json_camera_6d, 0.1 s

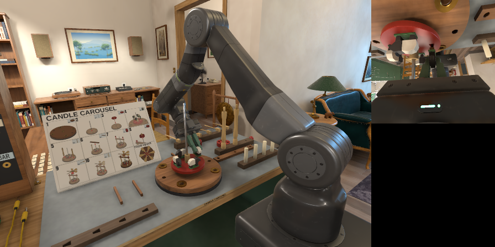R 46 102 791, 42 83 -37, 85 -22 48, 13. Base. Camera 1319, -4 -95 -31
{"arm": {"position": [0.046, 0.102, 0.791], "rotation": [-0.317, 0.510, 0.800, 0.853, -0.216, 0.475], "gripper": 0.013}, "base": [0.000, 0.000, 0.000]}

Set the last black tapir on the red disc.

{"arm": {"position": [0.046, 0.104, 0.792], "rotation": [-0.323, 0.520, 0.791, 0.849, -0.210, 0.485], "gripper": 0.000}, "base": [0.000, 0.000, 0.000]}
